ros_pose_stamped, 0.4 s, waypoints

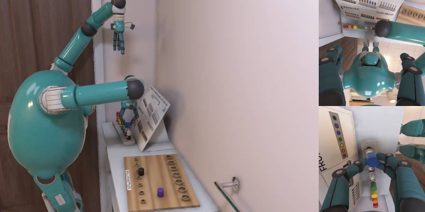R 371 -47 131, -7 0 -100, -100 5 7, 16, tips 0 -17 145, 12 17 146, -12 16 146. L 340 -4 529, 0 0 -100, 0 -100 0, 126, tips 0 75 145, 12 -74 147, -12 -74 147. Base. Camera 30 -1487 723, 32 89 -32, 94 -33 3
right_pose: {position: {x: 0.3706, y: -0.0474, z: 0.1306}, orientation: {x: 0.690, y: -0.723, z: -0.025, w: 0.026}}
right_gripper: {position: 0.0162}
right_thumb: {thumb_x: 0.0000, thumb_y: -0.0168, thumb_z: 0.1448}
right_index: {index_x: 0.0115, index_y: 0.0173, index_z: 0.1464}
right_middle: {middle_x: -0.0115, middle_y: 0.0156, middle_z: 0.1462}
left_pose: {position: {x: 0.3395, y: -0.0038, z: 0.5286}, orientation: {x: -1.000, y: 0.000, z: -0.002, w: 0.000}}
left_gripper: {position: 0.1261}
left_thumb: {thumb_x: 0.0000, thumb_y: 0.0751, thumb_z: 0.1454}
left_index: {index_x: 0.0115, index_y: -0.0741, index_z: 0.1465}
left_middle: {middle_x: -0.0115, middle_y: -0.0741, middle_z: 0.1465}
base: {forward: 0.0000, left: 0.0000, turn_left: 0.000}

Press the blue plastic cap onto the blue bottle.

right_pose: {position: {x: 0.3772, y: 0.0439, z: 0.1260}, orientation: {x: 0.708, y: -0.705, z: -0.025, w: 0.022}}
right_gripper: {position: 0.0016}
right_thumb: {thumb_x: 0.0000, thumb_y: 0.0048, thumb_z: 0.1349}
right_index: {index_x: 0.0115, index_y: -0.0007, index_z: 0.1394}
right_middle: {middle_x: -0.0115, middle_y: -0.0013, middle_z: 0.1392}
left_pose: {position: {x: 0.3398, y: -0.0039, z: 0.5282}, orientation: {x: -1.000, y: 0.000, z: -0.002, w: 0.000}}
base: {forward: -0.0002, left: -0.0001, turn_left: 0.000}
